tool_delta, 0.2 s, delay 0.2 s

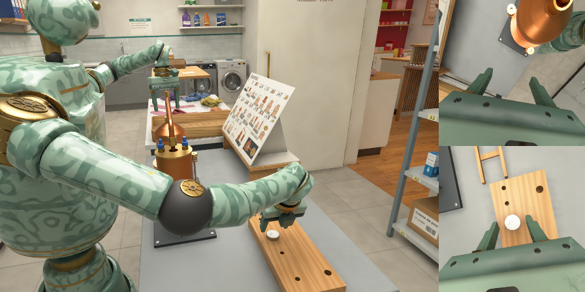R 140 505 662, -10 90 42, 98 1 21, 57. L -218 261 1114, 4 100 -8, -87 0 -49, 79. Base. Camera 582, -1 36 93, 100 3 0

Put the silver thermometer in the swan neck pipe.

R499501501499500500500 L500500500
